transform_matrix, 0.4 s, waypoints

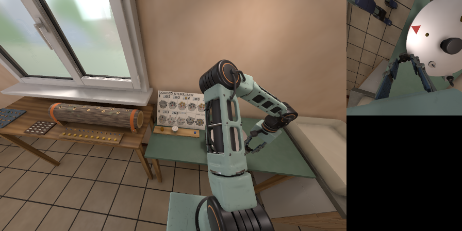R 391 -271 185, 0 0 -100, 77 64 0, 40. Base. Camera 0 144 797, 70 7 -71, 11 -99 0
matrix: -0.636 0.772 0.001 0.391 0.772 0.636 0.002 -0.271 0.001 0.002 -1.000 0.185; gripper: 0.040
base: 0.000 0.000 0.000

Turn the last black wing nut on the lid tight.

matrix: -0.637 0.771 0.001 0.391 0.771 0.637 0.003 -0.271 0.001 0.003 -1.000 0.185; gripper: 0.051
